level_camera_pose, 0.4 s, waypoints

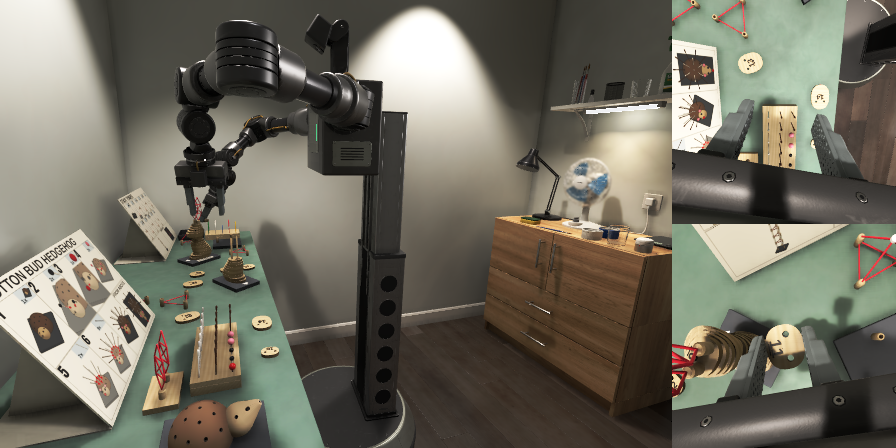R -575 314 1485, -47 88 -4, -10 -1 100, 35. L -319 160 854, -3 97 24, 99 0 11, 58. Base. Camera 480, 0 22 98, 100 -2 0
R356578621453588496490499600035 L420540463497597524599500511058 B500500500

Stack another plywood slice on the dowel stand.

R378568602461588473443501582025
